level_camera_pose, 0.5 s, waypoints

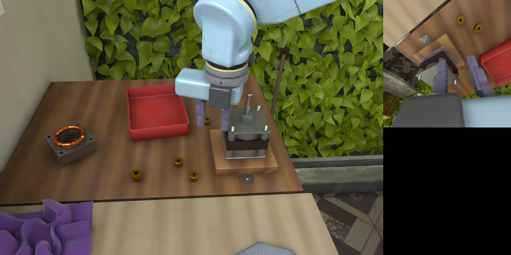R 54 342 433, 0 100 -1, -96 0 29, 31. Camera 463, 0 63 77, 100 -1 0
R514586358500600499404500529031

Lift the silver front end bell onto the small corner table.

R528583367500600500439500580031
